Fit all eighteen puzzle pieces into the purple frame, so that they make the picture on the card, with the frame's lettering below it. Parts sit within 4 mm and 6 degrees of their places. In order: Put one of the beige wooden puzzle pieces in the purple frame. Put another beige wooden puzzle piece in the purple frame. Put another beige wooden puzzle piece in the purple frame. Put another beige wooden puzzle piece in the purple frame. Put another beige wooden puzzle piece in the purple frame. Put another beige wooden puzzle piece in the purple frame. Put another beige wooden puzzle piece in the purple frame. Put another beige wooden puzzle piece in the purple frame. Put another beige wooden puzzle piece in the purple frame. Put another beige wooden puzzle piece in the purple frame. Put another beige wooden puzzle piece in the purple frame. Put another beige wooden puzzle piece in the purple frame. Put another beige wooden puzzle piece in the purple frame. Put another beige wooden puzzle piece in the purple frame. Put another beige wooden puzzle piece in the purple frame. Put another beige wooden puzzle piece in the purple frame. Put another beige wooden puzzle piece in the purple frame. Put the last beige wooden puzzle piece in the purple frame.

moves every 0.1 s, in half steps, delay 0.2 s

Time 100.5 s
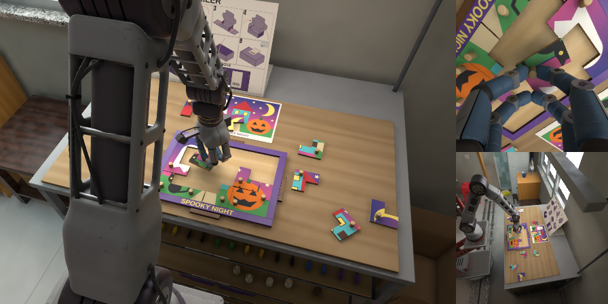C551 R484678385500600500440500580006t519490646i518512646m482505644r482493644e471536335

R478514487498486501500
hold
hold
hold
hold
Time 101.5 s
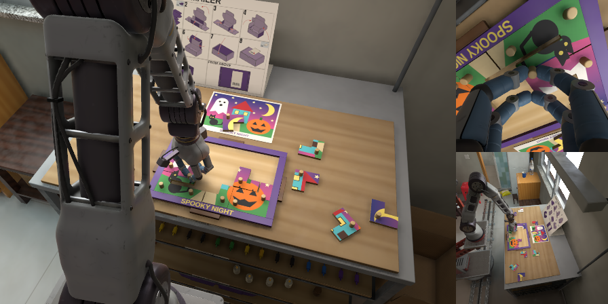C551 R476684381504600507428498570006t519490646i518512646m482505644r482493644e468536335

R500512500
R500508497
R501504494
R500506497494500502500
R501510502490500503500
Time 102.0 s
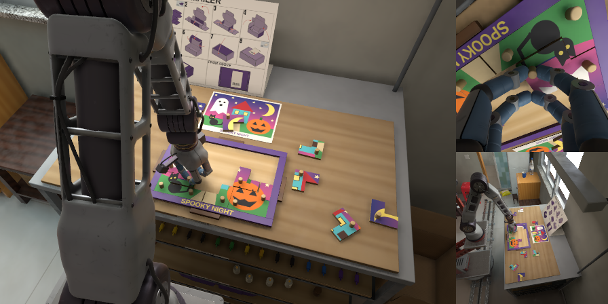C551 R475686380504600509428497570006t519490646i518512646m482505644r482493644e468537337

R498508504491500502500
R494502502
R496500501
R498502501
hold
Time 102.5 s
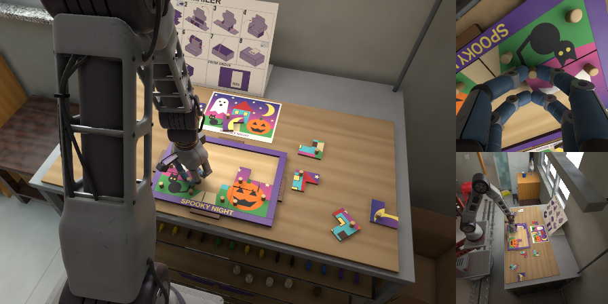C551 R475688381503600504428499570006t519489646i518512646m482505644r482493644e468539340

hold
hold
Rt500505498i500493498m500497499r500503499
Rt500499500i500499500m500499500r500501500
Ri500501500m500501500r500499500
hold
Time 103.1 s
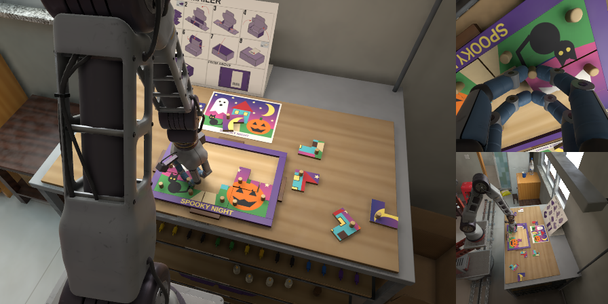C551 R475688381503600504428499570008t519489647i518513647m482505644r482492644e468539340

Rt500499500i500501500m500501500r500499500
Ri500501500m500501500r500499500
Rt500495499i500505499m500505500r500495500
Rt500492499i500508499m500512501r500489501
Rt500490500i500509500m500515502r500487502
Rm500513502
hold
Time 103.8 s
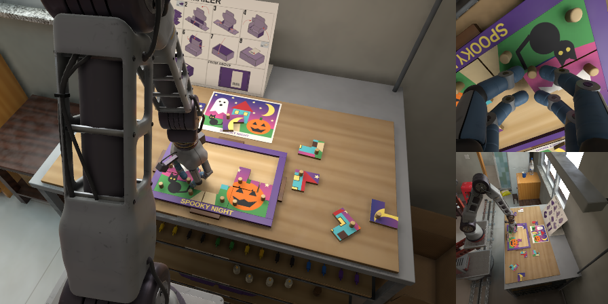C551 R475688381503600504428499570024t519480646i518520646m482515645r482483645e468539340

Rm500504501r500497501
R500502500
hold
R500496500
R500486500
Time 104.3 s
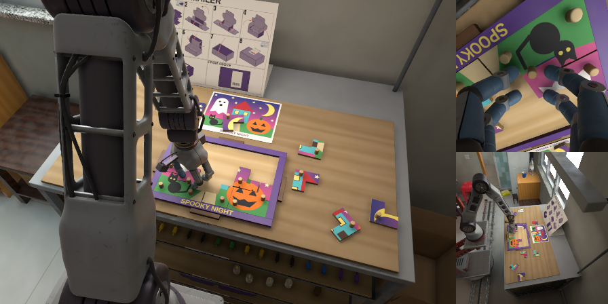C551 R475688381503600504428499570031t519476647i518523647m482523647r482477647e468539340

R500476500
R500468500
R495464504498498501500
R485464513498494501500
R465472529500486500500
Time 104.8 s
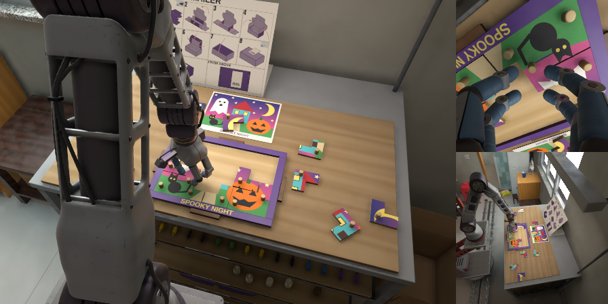C551 R475682381502600504428499569031t519476647i518523647m482523647r482477647e467536335

R442480549499474498500
R419488565497464500500
R403494578498458501500
R393498584498454501500
R390502586498452501500
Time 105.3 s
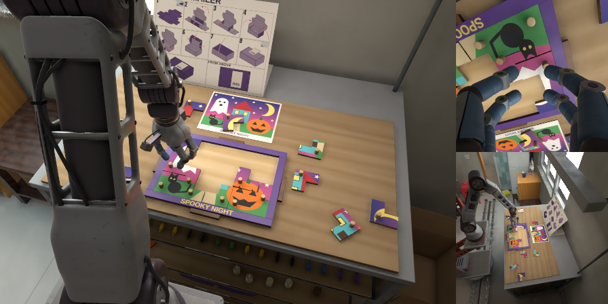C551 R459677393502600503414500551031t519476647i518523647m482523647r482477647e459537337

R389502585498452501500
R390502584498454501500
R390500584498454501500
R390500584498452501500
R390502584498452501500
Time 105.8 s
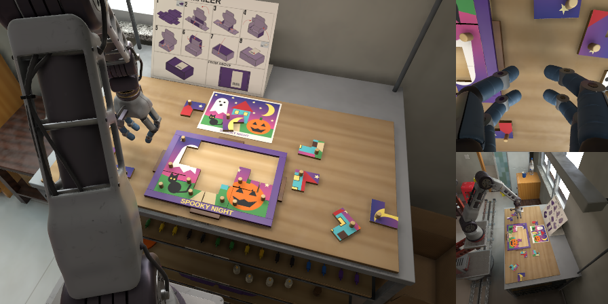C551 R431677414500600501401500513031t519476647i518524647m482523647r482477647e445547349

R390508584500454500500
R399512576500458500500
R415514563500464500500
R437516547500472500500
R459520529501482502500
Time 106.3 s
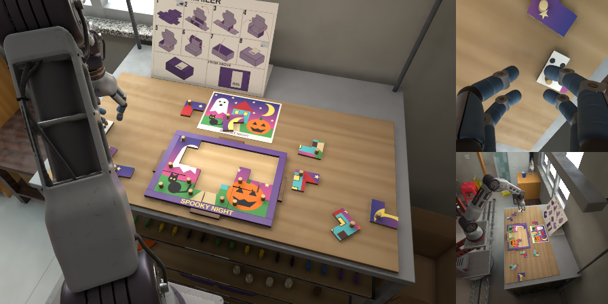C551 R406679433500600500403500475031t519476647i518524647m482523647r482477647e432562361

R479518515501490502500
R492510506
hold
hold
hold
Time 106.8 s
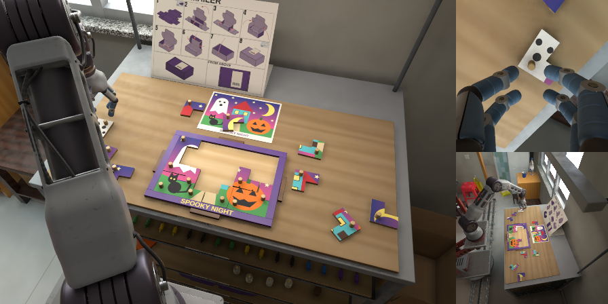C551 R400682438500600500406500466031t519476647i518524647m482523647r482477647e429567364

R500512500500502500500t500502500i500498500m500498500r500502500
R500524503t500505500i500495500m500495500r500505500
R500530503
R500526503500502500500t500505500i500495500m500495500r500505500
R500520500t500505500i500495500m500495500r500505500
R500514500t500505500i500495500m500495500r500505500
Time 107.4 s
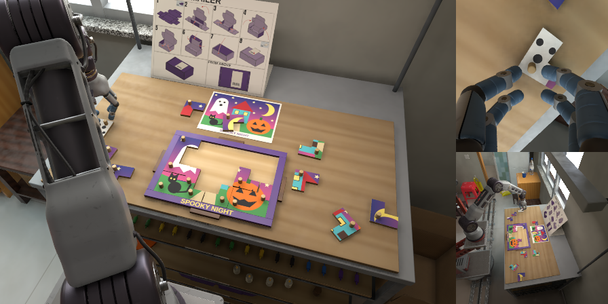C551 R400687438500600500406500467021t519481647i518519647m482519647r482481647e428570366

R500506500t500505500i500495500m500495500r500505500
R500502500t500505500i500495500m500495500r500505500
Rt500501500i500499500m500499500r500501500
Rt500504499i500494498m500494498r500506498
Rt500507497i500489496m500490496r500510496
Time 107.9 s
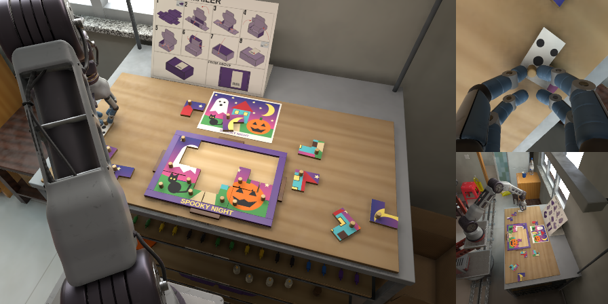C551 R400689438500600500405500468010t519488647i518514647m482512647r482488647e428571367

Rt500509496i500486494m500488494r500513494
Rm500491496r500509496
Rt500509496i500487495m500492497r500508497
hold
R500492500
R500480500
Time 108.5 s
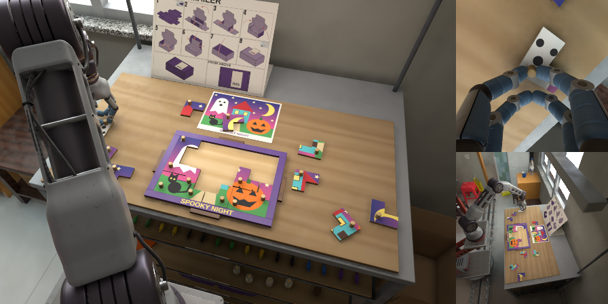C551 R400689438500600500405500468007t519489646i518512646m482506644r482494644e428571367

R500466500
R500458500
R504458499500504500500
R513464494500514500500
R530476486500534500500
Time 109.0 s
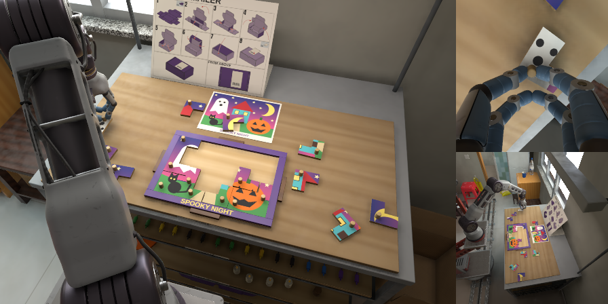C551 R400682438500600500405500468007t519489646i518512646m482506644r482494644e429567364

R549482477500556500500
R568490469498576501500
R583496462498592501500
R589500454500600500500
R590500451500602500500
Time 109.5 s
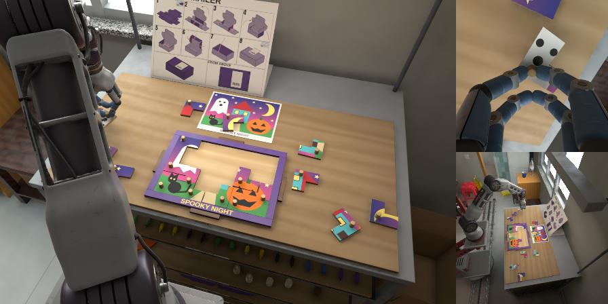C551 R411677433500600500401500510007t519489646i518512646m482506644r482494644e436558359

R588498450500602500500
R587500448500604500500
R583500444499604498500
R582500442498604501500
R579500442498604501500
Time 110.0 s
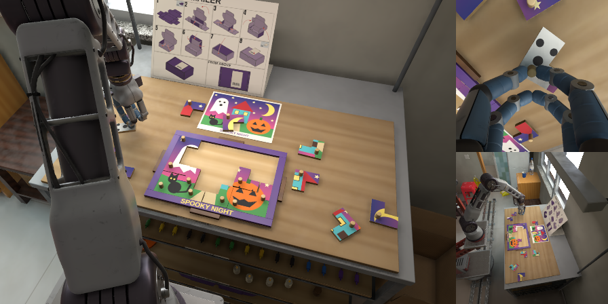C551 R433677421500600501445499584007t519489646i518512646m482506644r482494644e447549352

R578500443500604500500
R572500443499602498500
R572500443499602498500
R569502442500604500500
R566504445500604500500
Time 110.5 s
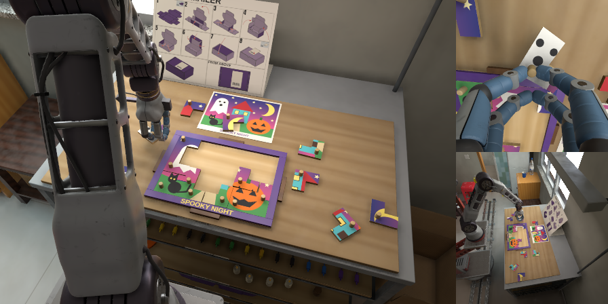C551 R452677406500600500530500595007t519489646i518512646m482506644r482494644e457542345

R557506450500596500500
R548510460500580500500
R534512472499558498500
R523516484499538498500
R511514491500520500500
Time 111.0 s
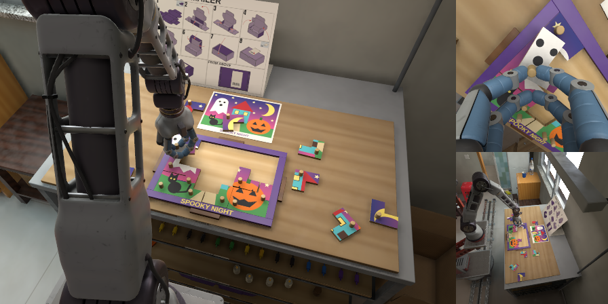C551 R467679394500600501589500545007t519489646i518512646m482506644r482494644e464539340

R505508496500508500500
R502502499500502500500
hold
hold
R502510499506500498500
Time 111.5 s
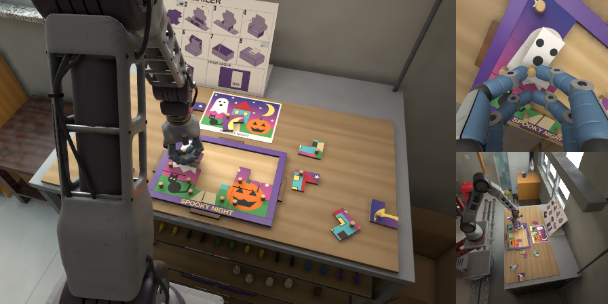C551 R469681392500600500595500533007t519489646i518512646m482506644r482494644e465539341

R503520497509500495500
R503524497507500496500
R502520499504500499500
R503514500
R502510499
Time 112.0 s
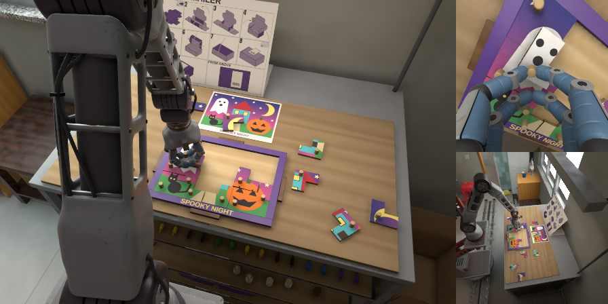C551 R470685392502600505595497532007t519489646i518512646m482506644r482494644e465541343

R499508496
R498504491
hold
R500500497
R501504502496500501500
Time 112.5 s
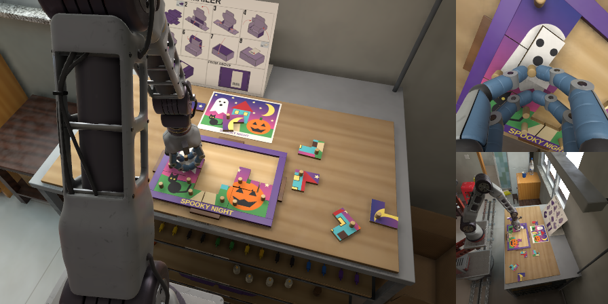C551 R470687391502600505595497532007t519489646i518512646m482506644r482494644e465541343

R500506503490500503500
R498506504
R494502502
R496500501
R498502501
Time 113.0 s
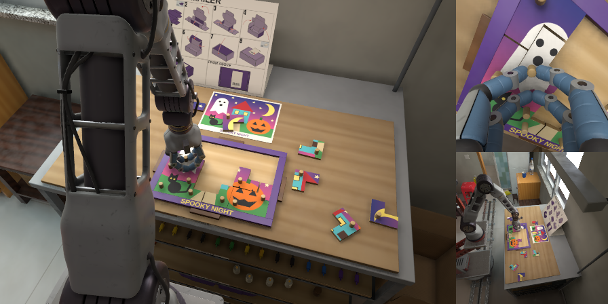C551 R469688391500600501595499532007t519489646i518512646m482506644r482494644e465543345

hold
hold
hold
Rt500504498i500493497m500496498r500504498
Rt500501500i500499500m500499500r500501500
Rt500499500i500501500m500501500r500499500
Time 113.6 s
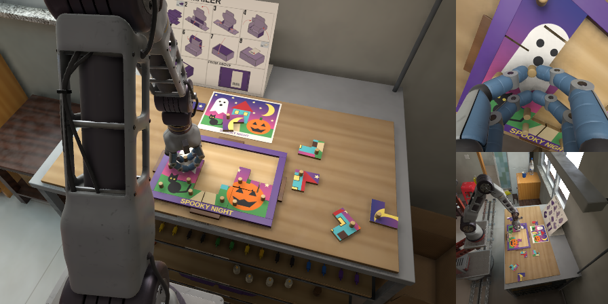C551 R469688392500600501595499532007t519489646i518512646m482506644r482494644e465543346

hold
Rt500499500i500501500m500501500r500499500
Rt500498500m500501500r500499500
Rt500495500i500504500m500505500r500495500
Rt500491500i500509499m500511501r500489501
Rt500491500i500510499m500514501r500486501
Ri500507499r500488501
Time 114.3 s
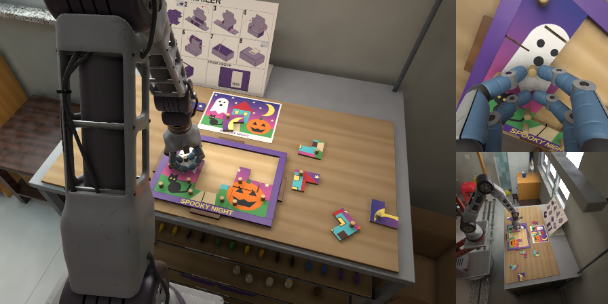C551 R469688392500600501595499532015t519484646i518516647m482510645r482490645e465543346

Rt500497500i500503500m500507501r500493501
Rm500504501
Rr500498501
hold
R500496500r500499500
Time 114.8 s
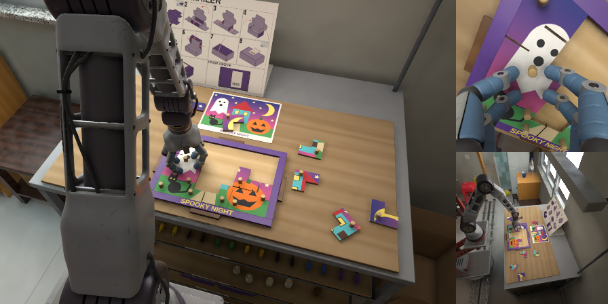C551 R469688392500600501595499532031t519477646i518524646m482523647r482477647e465543346

R500486500
R500476500
R500468500
R494466499
R482466497
R458472493
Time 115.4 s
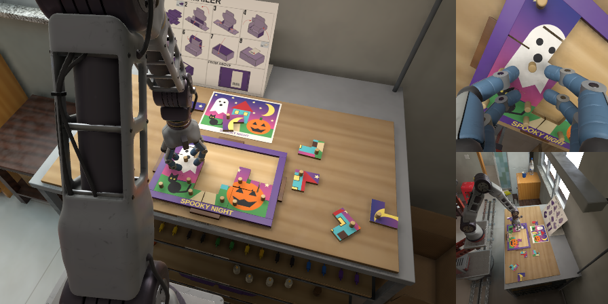C551 R469682392500600501595499532031t519477646i518524646m482524647r482476647e465540341

R430478491500496500500
R402486488
R382494486498494501500
R372502484498494501500
R369506484
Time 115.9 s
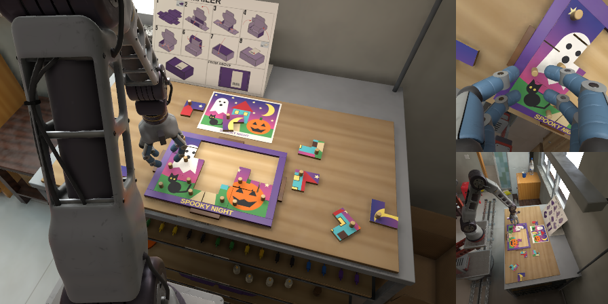C551 R450677389501600501594499535031t519477646i518524646m482524647r482476647e455536336

R379510486501496502500
R399514488500496503500
R427518490
R452522493498498501500
R473518496
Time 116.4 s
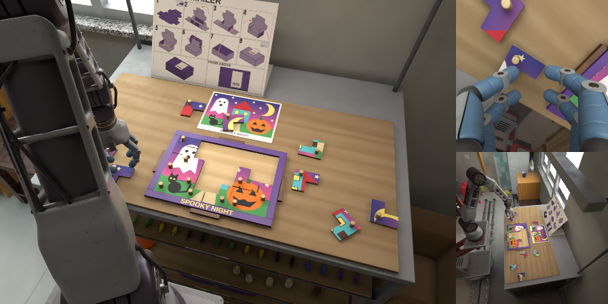C551 R423680386500600500592500538031t519477646i518524646m482524647r482476647e441539337

hold
hold
R501500502
hold
R500502500t500501500i500499500m500498500r500502500
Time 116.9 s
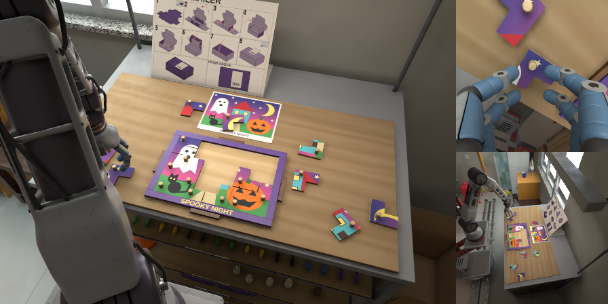C551 R420682385500600500592500539031t519477646i518524646m482524647r482476647e438540338

R500512500t500505500i500496500m500495500r500505500
R503524500
R503530500t500505500i500496500m500495500r500505500
R502528499t500505500i500496500m500495500r500505500
R500520500t500504500i500496500m500495500r500505500
R500514500t500505500i500496500m500495500r500505500
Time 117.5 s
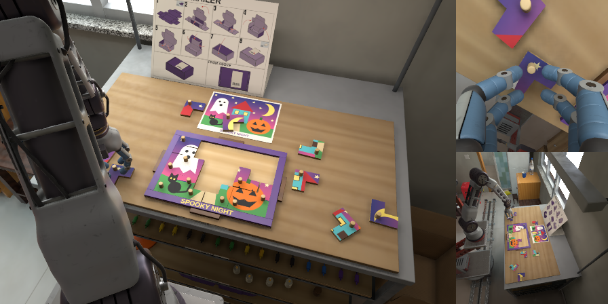C551 R420687385500600500592500539022t519482646i518520646m482518647r482481647e437543342

Rt500505500i500496500m500495500r500505500
Ri500496500m500495500r500505500
Rt500503500i500496500
Ri500496500
Rt500503499i500497499m500496499r500503499
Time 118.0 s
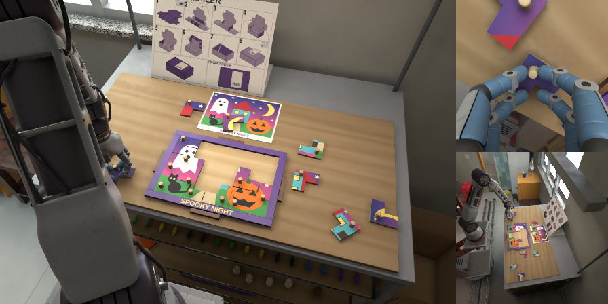C551 R420689385500600500592500539010t519489647i518515646m482511647r482488647e437544343

Rt500506497i500492496m500492496r500508496
Rt500510495i500488494m500488494r500512494
Rt500509496i500488495
hold
R500492500
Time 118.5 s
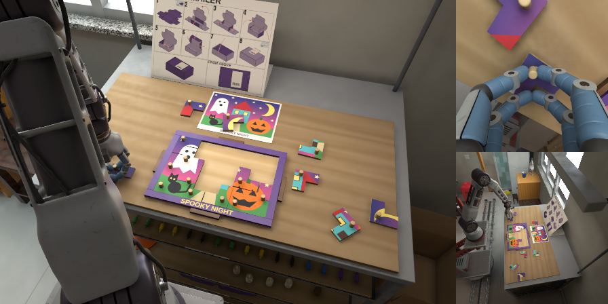C551 R420689385500600500592500539007t519490646i518513646m482506644r482494644e437544343

R500480500
R500466500
R500458500
R507458502
R518464506
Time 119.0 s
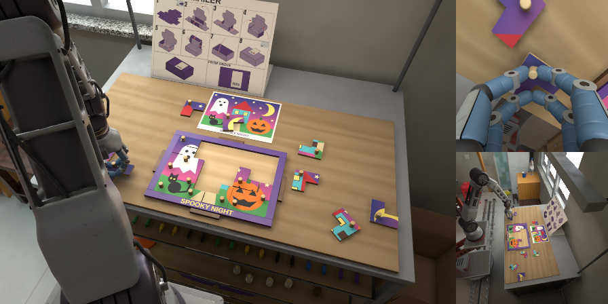C551 R420684385500600500592500539007t519490646i518513646m482506644r482494644e438541339

R541474515
R570482525
R598492533500502500500
R614496537
R624500543500504500500
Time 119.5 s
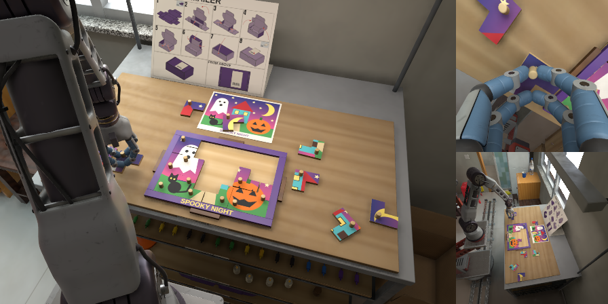C551 R433677390500600500592500538007t519490646i518513646m482506644r482494644e446538337

R628500544
R628502544500502497500
R627504543500502497500
R617508541
R599510535502502499500
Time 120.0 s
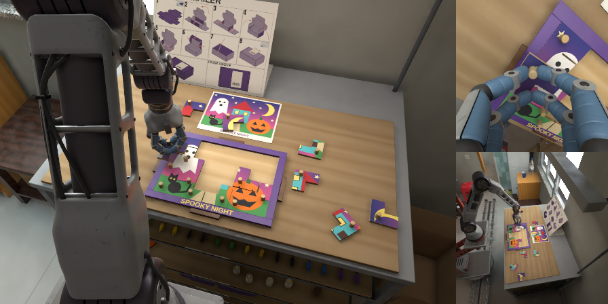C551 R464678400500600500593501536007t519490646i518513646m482506644r482494644e462541343

R572512524502502499500
R547514516
R525512508
hold
R501502502
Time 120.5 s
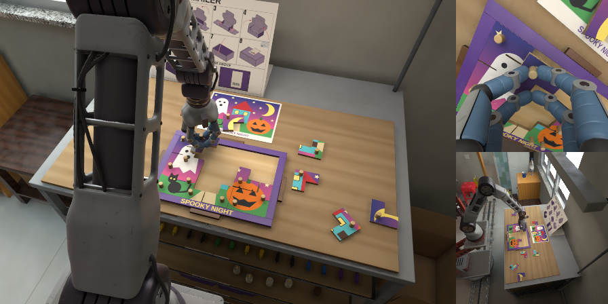C551 R481681406500600500594500535007t519490646i518513646m482506644r482494644e471545347

hold
hold
R503510500493500501500
R507518502488500502500
R505524503488500502500
R504518502
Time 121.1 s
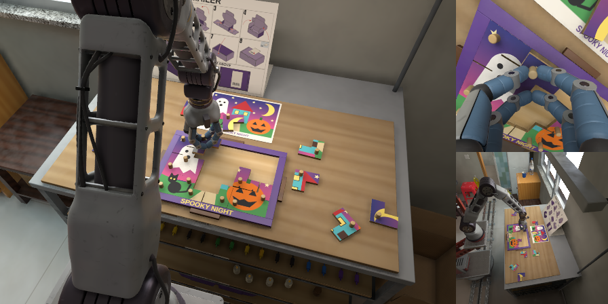C551 R482683406499600496594502535007t519490646i518513646m482506644r482494644e472547350

R500516500497500500500
R500512500
R500508503
hold
R500506500504500499500
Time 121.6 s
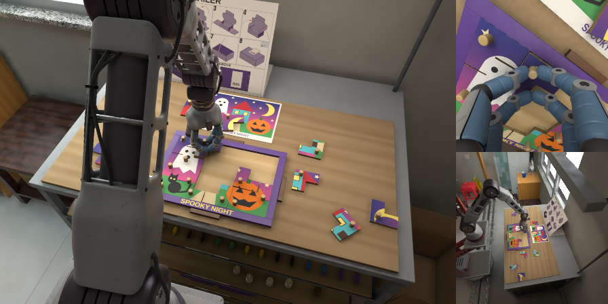C551 R482686407499600494594503535007t519490646i518513646m482506644r482494644e472550353

R500510497509500498500
R499508498509500498500
R497502500
R496500501
hold
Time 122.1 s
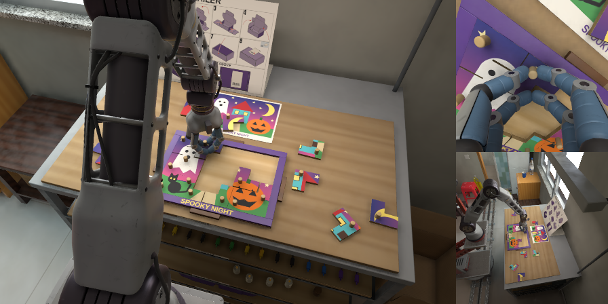C551 R482688407500600498594501535007t519490646i518513646m482506644r482494644e472549353

R500502500
hold
hold
Rt500504498i500494498m500496498r500504498
Rt500501500i500499500m500499500r500501500
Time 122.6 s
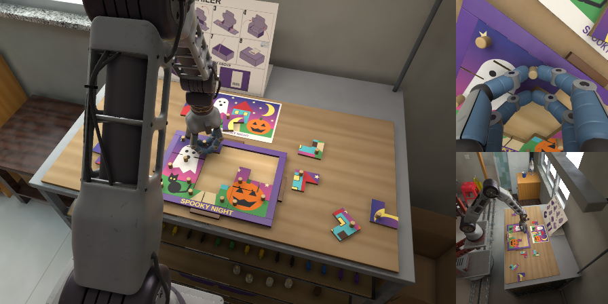C551 R482688407500600498594500535007t519490646i518513646m482506644r482494644e472549353

Rt500499500i500501500m500501500r500499500
Rt500499500
Rt500499500i500501500m500501500r500499500
Rt500499500i500501500m500501500r500499500
Rt500495500i500505500m500505500r500495500
Rt500491500i500509500m500512501r500489501
Rt500489500i500510500m500514501r500486501
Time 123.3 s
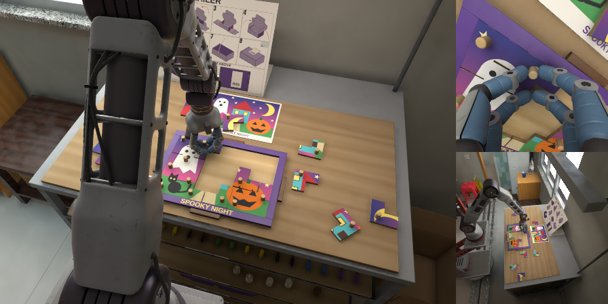C551 R482688407500600498594500535011t519488646i518516646m482508645r482492645e472549353

Ri500507500m500512501
Ri500503500m500507501r500493501
Ri500499500
Rm500502501
hold
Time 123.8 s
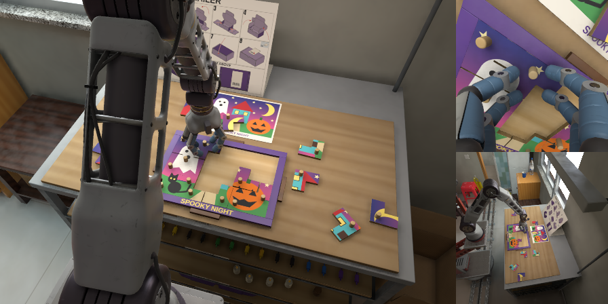C551 R482688407500600498594500535032t519476646i518524646m482523646r482477646e472549353

R500496500
R500488500
R500476500
R500468500
R505464509500498500500
R515464524500494500500
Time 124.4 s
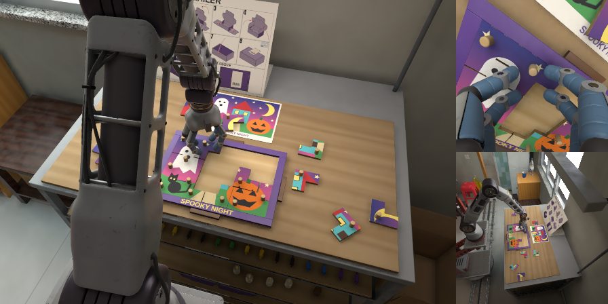C551 R482684407500600498594500535031t519476646i518524646m482524647r482477646e472547350

R534472553501486502500
R557484588503478500500
R570498609503474500500
R570508609502474499500
R556516586502478499500
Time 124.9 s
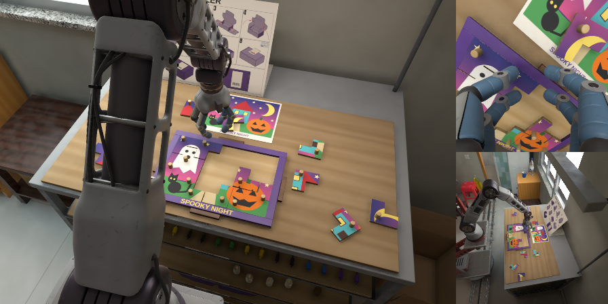C551 R492678422500600499588500547031t519476646i518524646m482524647r482477646e476552355

R539520559502484499500
R521516532
R507508515
R501502504
hold
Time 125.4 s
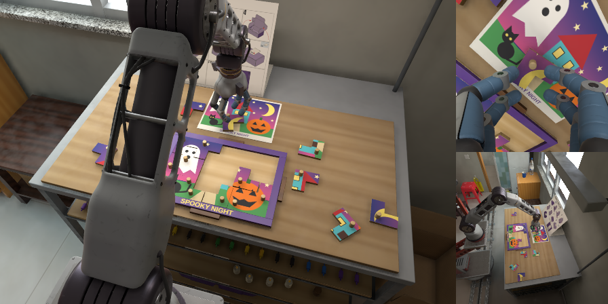C551 R500682436500600500582500557031t519476646i518524646m482524647r482477646e481562363

hold
R500512497t500501500i500499500m500498500r500501500
R502524499t500504500i500496500m500495500r500504500
R502530499
R500526500t500504500i500496500m500495500r500504500
R500520500t500504500i500496500m500495499r500504500
